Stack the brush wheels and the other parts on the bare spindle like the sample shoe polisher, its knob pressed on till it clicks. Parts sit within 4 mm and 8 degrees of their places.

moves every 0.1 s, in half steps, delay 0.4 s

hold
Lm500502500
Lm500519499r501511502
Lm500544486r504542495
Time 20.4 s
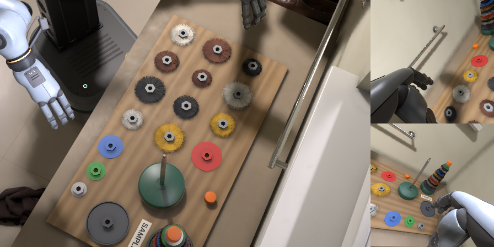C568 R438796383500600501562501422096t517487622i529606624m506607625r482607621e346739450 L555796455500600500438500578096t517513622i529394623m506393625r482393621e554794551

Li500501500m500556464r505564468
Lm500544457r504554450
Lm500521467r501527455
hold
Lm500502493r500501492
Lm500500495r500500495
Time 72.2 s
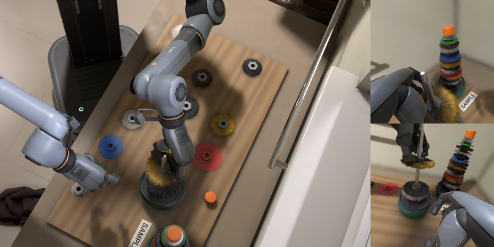C568 R467836351524591533572506431029t517515608i527577609m506544575r487540566e375792415 L508818348467591476430494571013t518476608i525437609m506456566r487458558e534802458

L504508499500498500500
hold
hold
L506502498t501497499i500505498
L506504498t501500500i500501500
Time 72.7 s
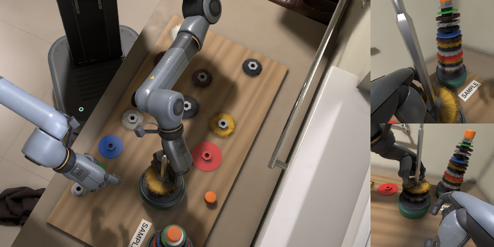C568 R467835351524591533572506431029t517515608i527577609m506544575r487540566e375792414 L508836348467591476430494571013t518475608i525437610m506455564r487458557e533807463

Lt500501500i500499500
R502502499 L503504498t499502500i500498500
Lt499503500i500497500
L504502499500500500500t499503500i500497500
L517492510500502500500t499509501i501488499m500501504r500502504
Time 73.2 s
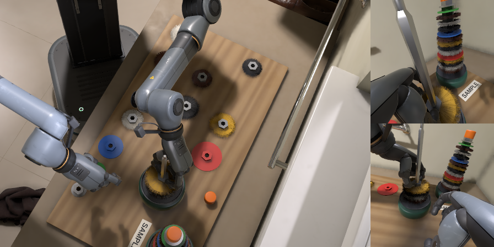C568 R467835351524591533572506431029t517515608i527577609m506544575r487540566e375792414 L508836348468591475429494571013t518476609i525436610m506456564r486457557e533807463

L535482526500504500500t499512502i502484499m500500506r500502506
L554480545500508500500t499509501i501489499m500499507r500502507
L566490558500514500500t500501499i500497500m500500506r500501505
L570510560500518500500t500497498m500500505r500501504e558500571
L569532556500520500500m500501504
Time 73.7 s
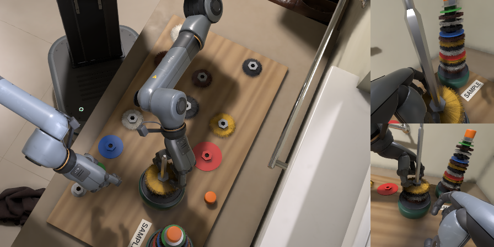C568 R468836351524591533572506431029t517515608i527577609m506544575r487540566e375792414 L510835349468591476430494571024t517482609i526429609m506456565r487458559e534807464

R499500498 L563552548500522500500r500500502
L556566541500522500500t500499500
L550576537500518500500
L542578533500516500500
L528570521500510500500
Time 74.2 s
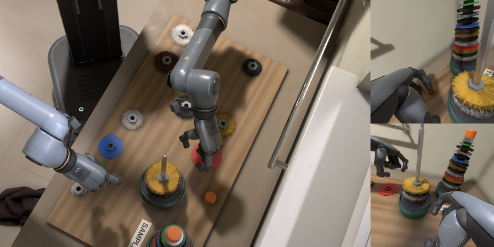C568 R468836351524591533572506431029t517515608i527577609m506544575r487540566e375792414 L528839364465591481441495581030t517486608i527422609m506456574r487460566e547808480

L514554509500504500500
L502530503
L498510501
hold
hold
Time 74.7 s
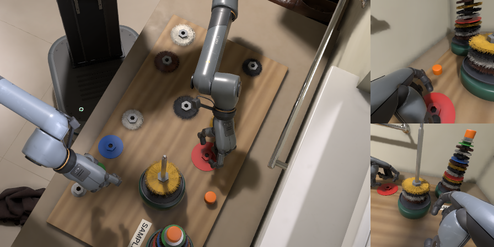C568 R468836351524591533572506431029t517515608i527577609m506544575r487540566e375792414 L539858373462591486454494589029t517485608i527422609m506456575r487460567e551808491

L501514502500502500500t500497500i500502500
L501528502t500491500i499508500
L501522502t500488500i499512500
L501510502t500489500i499512500
Li499512500
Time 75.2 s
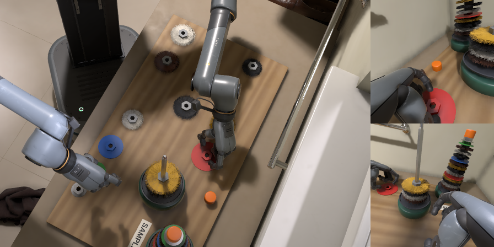C568 R468836351524591533572506431029t517515608i527577609m506544575r487540566e375792414 L539861373462591486454495589029t517485608i527422609m506456575r487460567e551809492

Li500499500
Lt500505499i500502498
Lt500503499i500504497m500500498r500500498
Lt500501498i499509496m500500497r500500497
L500498500t500498499
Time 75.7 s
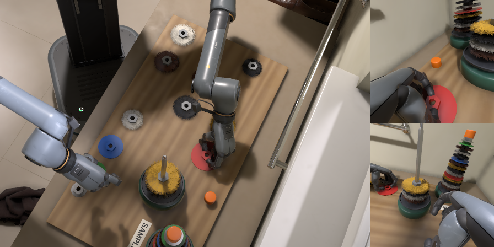C568 R467836351524591533572506431029t517515608i527577609m506544575r487540566e375792414 L539864373462591486455495589012t517474608i526434610m506456575r487460567e550809491

L500480500t500494499i499508497m500500497r500500497
L499454496t500494499i499508498m500500497r500500497e514486499
L496428488500496500500t500497499i499506499m500500497e517482492
L493412478500492500500t501499499i500505499m500500497r500500497e513482480
L492408469500490500500m500500497
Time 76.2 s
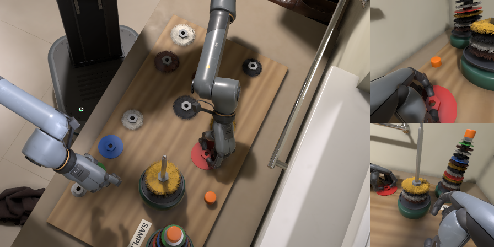C568 R468836351524591533572506431029t517515608i527577609m506544575r487540566e375792414 L539864373462591487455494589013t518476607i525436608m506456572r487460564e550809491

L491410464500490500500m500500497r500499498
L490410463500488500500m500499498
L490410463500488500500
L492410463500488500500
L492410463500488500500t500499499r500499499
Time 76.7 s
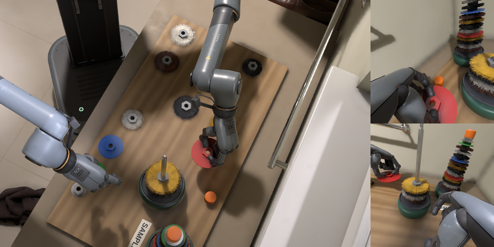C568 R468836351524591533572506431029t517515608i527577609m506544575r487540566e375792414 L538843368463591484449495586013t518475608i525436610m506456567r487460560e553805488

L491410462500488500500
L490412463500488500500e495462444
L481414464500488500500
L469416468500488500500
L452422473500490500500
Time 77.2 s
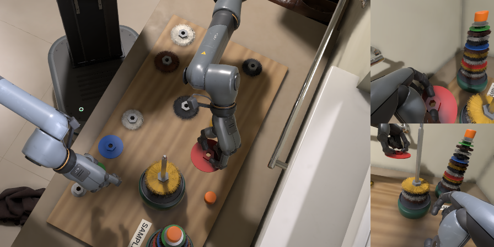C568 R468836351524591533572506431029t517515608i527577609m506544575r487540566e375792414 L536818357465591480440495579013t518475608i525437610m506455566r487458559e552800474

L442430479500492500500
L446448488500494500500
L456464495
L477480500t501498499i500505498
Li500504498
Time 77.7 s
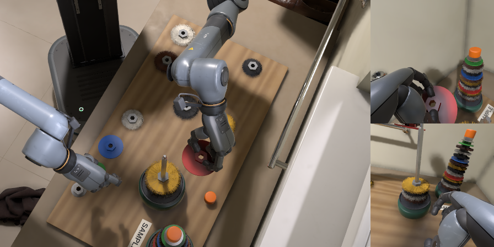C568 R468836351524591533572506431029t517515608i527577609m506544575r487540566e375792414 L528796348467591476431494572013t517476608i525437610m506455566r487458558e548790459

hold
Lt500499499
L497500500
L484502502
L470502503
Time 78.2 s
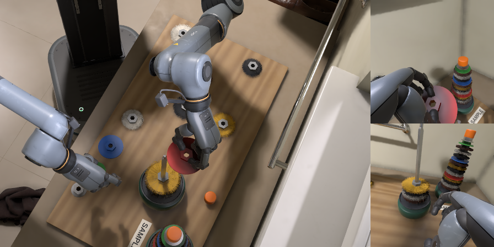C568 R468836351524591533572506431029t517515608i527577609m506544575r487540566e375792414 L520789347468591475430495571013t518475608i525437610m506455566r487458558e544787453

L457504502500502500500
L450504503
L457506502e490502493
L472506503
L488512501
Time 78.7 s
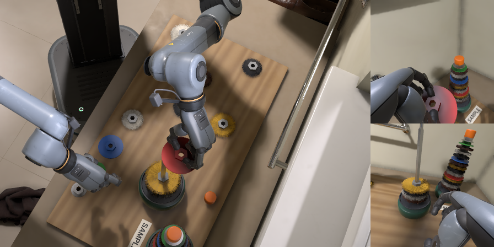C568 R468836351524591533572506431029t517515608i527577609m506544575r487540566e375792414 L516789347468591475430495571013t517476608i525437609m506455566r487458558e543787452

L497518500
L500522500
L501522502
L500522500
L500528500
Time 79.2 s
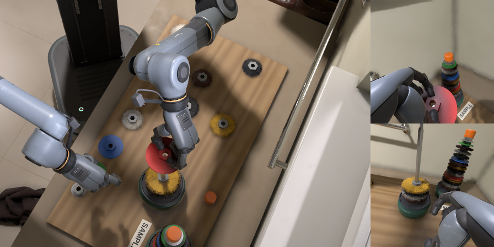C568 R468836351524591533572506431029t517515608i527577609m506544575r487540566e375792414 L507792347467591475431495572013t517476608i525437609m506455566r487458558e540788451

L500552500
L502578499
L502592499
L503596500e499528526
L503594500t501498499
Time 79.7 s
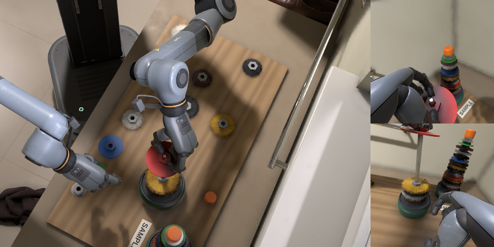C568 R468836351524591533572506431029t517515608i527577609m506544575r487540566e375792414 L507799347467591475431495572013t517476608i525437609m506455566r487458558e540791453

L503588500
L502568499
L502546499
L502524499t500498499
Li500505498
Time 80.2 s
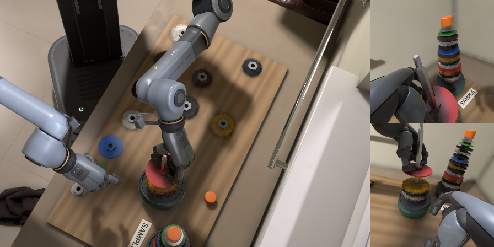C568 R467836351524591533572506431029t517515608i527577609m506544575r487540566e375792414 L507824347467591476431494572013t518476608i525437609m506455566r487458558e539799459

Li500504498
Lt500497498i500505497m500500499
R502500503 Li500504498r500500499
R510504520500496500500 L502500499t500499500i500501500r500500499
R518508541500492500500 L502502499t500501500i500499500m500500501r500500501
R529510566500486500500 Lt500502500i500499500m500500501r500500501
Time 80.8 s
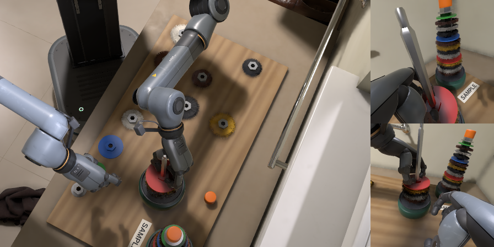C568 R467836351524591533572506431029t517515608i527577609m506544575r487540566e375792414 L507833348467591476431494572013t518476608i525437609m506455566r487458558e537803461

R537510582500480500500 Lt500503500i500498500
R540512590500474500500 Lt500503500i500497500
R540510587500470500500 L504498502t500506501i501493500m500500501r500501501
R542510589500468500500 L516490511500502500500t500512502i501488499m500501505r500501504
R542508589500468500500 L531482522500506500500t500508501m500501507r500502506
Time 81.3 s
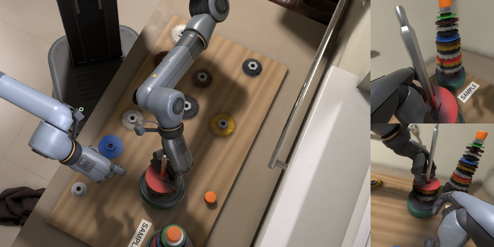C568 R471837360522591534576506436029t517515608i527577609m506544575r487540566e374794416 L507834347467591475431494572015t518477608i526436609m506455566r487458558e537803461

R540508590501468502500 L554482535500514500500t500502499m500500506r500501505e550490540
R540506590501468502500 L571486544500522500500i500498500m500500504r500501504e562486553
R542508589500468500500 L579494546500528500500m500500503r500500503e562484559
R542510589502468499500 L582502539500530500500e556478555
R539510588502470499500 L584510529500530500500
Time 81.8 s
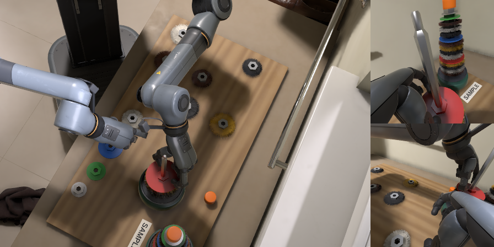C568 R482840385512591539591505459029t517515608i527577609m506544575r487540566e376798418 L511832350467591476432494573031t518488610i527425609m506456570r487459562e540803464

R539510588500470500500 L587516522501530502500
R539510588500468500500 L588520521501526502500
R540510590500468500500 L586518521500522500500
R540508590500468500500 L570514520500514500500
R540504590500468500500 L550506517500508500500
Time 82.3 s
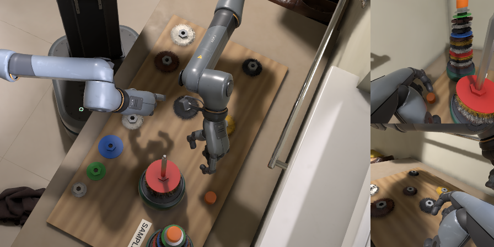C568 R493842410500591541599505488029t517515608i527577609m506544575r487540566e384801418 L532831361462591485453495588030t518486608i527423609m506456575r487460567e556797478

R540504590500470500500 L526502511
R539506588500470500500
R539510588500468500500
R539516588500468500500
R539520588500470500500
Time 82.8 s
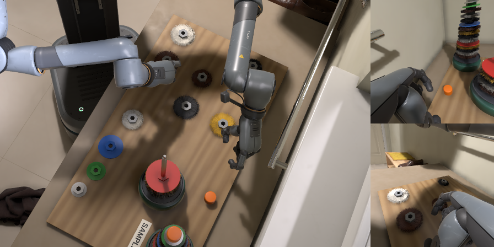C568 R504844435487591539598506519029t517515608i527577609m506544575r487540566e398803418 L553836366460591492469494595030t518486608i527423609m506456575r487460567e562792484

R538526587500470500500
R536534585500472500500e572492529
R533540578500474500500e570478520
R524544555500480497500e556474511
R514542532500488497500e536480508
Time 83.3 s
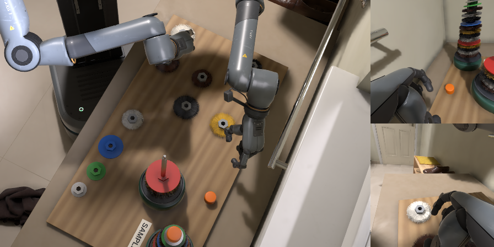C568 R514848459476591533588506547029t517515608i527577609m506544575r487540566e417803423 L554836367460591493469494595030t518486608i527423609m506456575r487460567e563791484

R505524514e518490504
hold
R499500498
hold
hold
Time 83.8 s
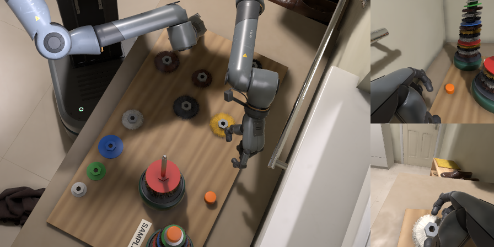C568 R522859476470591527576506565029t517515608i527577609m506544575r487540566e434798428 L554836367460591493469494595030t518486608i527423609m506456575r487460567e563791484

hold
R499500498
hold
hold
hold
R500512497500502500500t500506499i500494500e503494498
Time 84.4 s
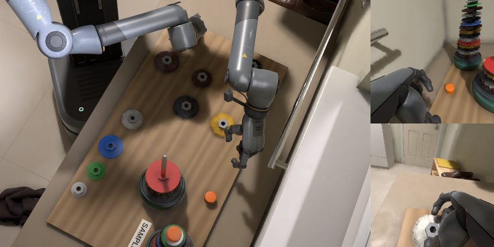C568 R522860477470591527576505565029t517515608i527577609m506544575r487540566e434798428 L554836367460591493469494595030t518486608i527423609m506456575r487460567e563791484

R501524494500504500500t500512499i499489500e504496499
R502518496t500512500i499488500
R500506500t500509500i499488500
R500504500t500505500i500501500
R499504498t500496500i500499499
Rt500496499i500496498m500500498r500500499
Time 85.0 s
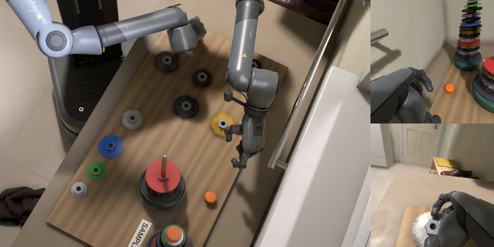C568 R522862476470591528577505564021t517520608i526572609m506544575r487540566e434797428 L553835367460591493469494595030t518486608i527423609m506456575r487460567e563791484

Rt500498499i499492497m500500497r500500497
Rt500502499i499492497
R498498497t500506499i499492497m500500497r500500497
R496480491500504500500t500506499i499492498m500500497r500500497
R493460480500508500500t500504499m500500497
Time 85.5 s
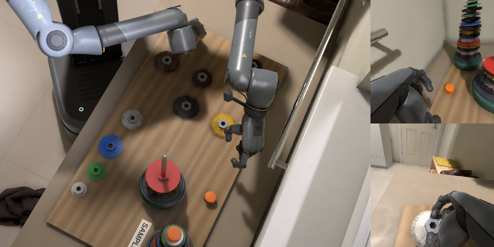C568 R522863476471591528577505564014t518525607i526567609m506544574r487540566e435798428 L553836367460591493469494595030t518486608i527423609m506456575r487460567e563791484

R483446458500516500500t501502499i500494498m500500497r500500497
R475444436500524500500t501501499i500495498m500500497r500500497
R471448422500528500500m500500497
R470454417501530502500t500502498i499494497m500500497r500501498
R469460416501532502500t500503498i499493497
